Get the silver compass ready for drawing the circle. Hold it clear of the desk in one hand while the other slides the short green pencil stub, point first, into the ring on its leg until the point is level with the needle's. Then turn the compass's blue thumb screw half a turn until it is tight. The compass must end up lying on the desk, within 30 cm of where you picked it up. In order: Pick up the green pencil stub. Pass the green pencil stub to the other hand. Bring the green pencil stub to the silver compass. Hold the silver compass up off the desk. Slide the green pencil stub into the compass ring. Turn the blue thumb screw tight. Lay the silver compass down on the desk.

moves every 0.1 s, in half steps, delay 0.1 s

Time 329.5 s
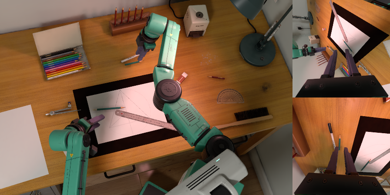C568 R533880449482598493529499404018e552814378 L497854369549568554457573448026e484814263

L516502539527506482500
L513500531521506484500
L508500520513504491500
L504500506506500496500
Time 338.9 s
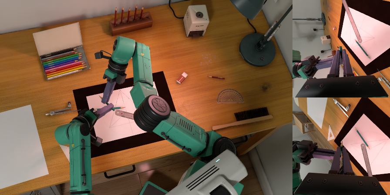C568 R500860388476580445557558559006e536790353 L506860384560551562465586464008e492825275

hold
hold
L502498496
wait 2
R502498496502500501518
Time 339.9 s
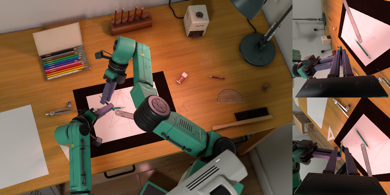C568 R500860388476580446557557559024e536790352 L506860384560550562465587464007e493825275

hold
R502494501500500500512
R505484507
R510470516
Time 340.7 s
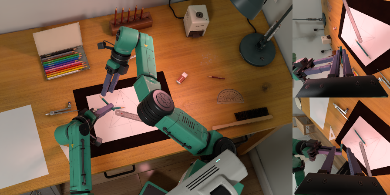C568 R501851394475580445561557555036e539788357 L506860384560550562465587464007e493825275

R467508495488534492500 L498490459493504505500
R465516489488534492500 L495484430487504507500e467482450
R466516488488534492500 L493480407485506508500e461472434
R467516490491534491500 L492476395481508511500
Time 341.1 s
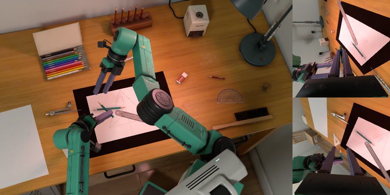C568 R494854394466576445575557533036e539790358 L505858374559556558461583459007e488823269

R466518492491534491500 L491476393479510510500
R466518492488534492500 L491478402480510508500
R466518492488534492500 L494482419483508507500
R468518493490534493500 L497486447488506505500
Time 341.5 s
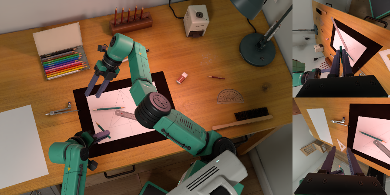C568 R485858392457575449585552505036e537793356 L503853351557569545452573451007e482816251

R468518493490532493500 L499494475
R467518495488532492500
R467518495488534492500
R467518495489534490500
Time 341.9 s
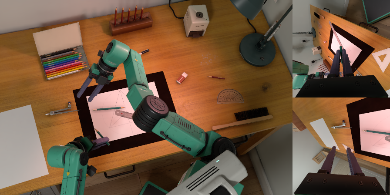C568 R479862391451573453587547483036e536794354 L502852349557570543451571450007e481815249

R468516493489534490500 L502498496
R468516493490534493500
R468518493490534493500
R468520493488534492500
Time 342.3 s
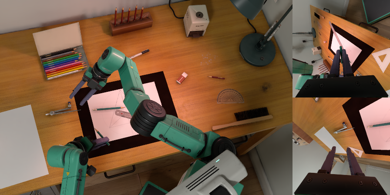C568 R471866390445573460582539458036e534796351 L502852348557570543451571450007e481815249

R468518493488534492500
R469518496488534492500
R469518496489532490500
R470518494489532490500
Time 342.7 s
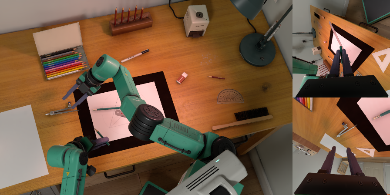C568 R464871390441574468571528435036e533798348 L502852348557570543451571450007e481815249

R470518494490534493500
R470518494490534493500
R470518494489534490500
R469518496489534490500
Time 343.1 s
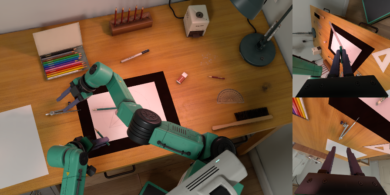C568 R457875388439576476554518418036e532800345 L502852348557570543451571450007e481815249

R469518496490534493500
R470518494490534493500
R470518494488534492500
R474516494490530493500
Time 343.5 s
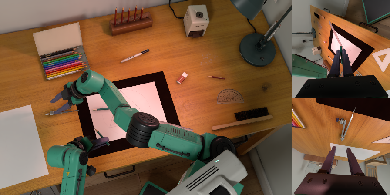C568 R450880387439578485532507406036e531803343 L502852348557570543451571450007e481815249

R479512496492524494500
R488508496496516496500
R496502498498508499500
hold
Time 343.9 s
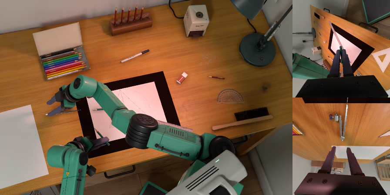C568 R446883387441580490518501402036e530806344 L502852348557570543451571450007e481815249

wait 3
R503498499
R504498502 L504498502
hold
L503500499
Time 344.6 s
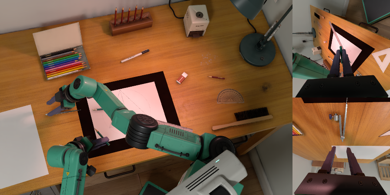C568 R445882387440580490517501401036e530806344 L502852349557570543451571450007e481815250

hold
hold
R504508497500500500494
R504520497
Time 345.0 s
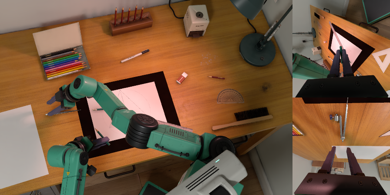C568 R446883387440580490517501401036e530806344 L503852349557570543451571450007e481815250

R502532496
R501536498
R503536499
R504532497498502499500
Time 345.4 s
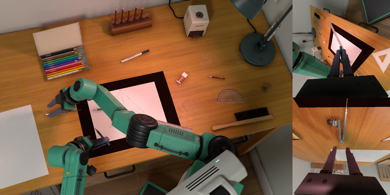C568 R445889387441580490517501401030e531811345 L503852349557570543451571450007e481815250

R502524496e507530508
R501514498e505528503
R502506496e503516504
R504500497
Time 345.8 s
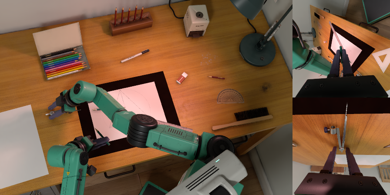C568 R445895387441580490516500401030e532816347 L503852349557570543451571450007e481815250

R504500497500500500470
hold
hold
hold
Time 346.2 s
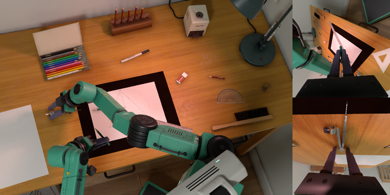C568 R445895387441580490516500401028e532816347 L503852349557570543451571450007e481815250

hold
hold
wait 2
R503490499
R503476499
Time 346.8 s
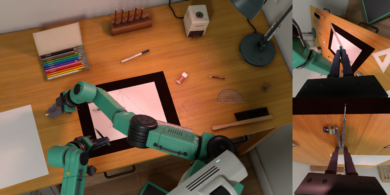C568 R445895387441580490516500401016e532816347 L503852348557570543451571450007e481815250

R503454499
R506440496501496503500
R516436490502486505500
R525442486502478510500
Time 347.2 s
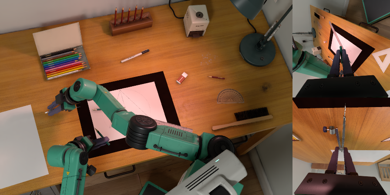C568 R446887387440580490517500402016e530810344 L503852349557570542451571450007e481815250

R532462485503470513500
R536482482504466513500
R538490481506466514500
R537490480504466515500
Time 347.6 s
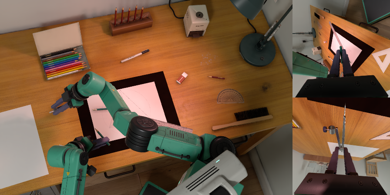C568 R453878384436574478539506408016e530803340 L503852349557570543451571450007e481815250

R537490480504464515500
R538492481504464515500
R540492482504466515500
R540492482504466513500
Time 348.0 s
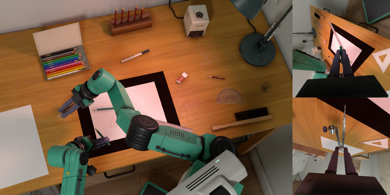C568 R459877380436568466558514419016e530803342 L503852349557570543451571450007e481815250

R538492481504466513500
R539492479504466515500
R538490481504466515500
R540490482504464513500
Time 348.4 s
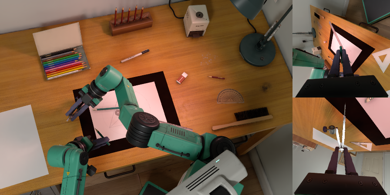C568 R467876376439563452574524437016e531803344 L503852349557570543451571450007e481815250

R540492482504464513500
R541492480504466515500
R541492480504466515500
R542492483504466515500
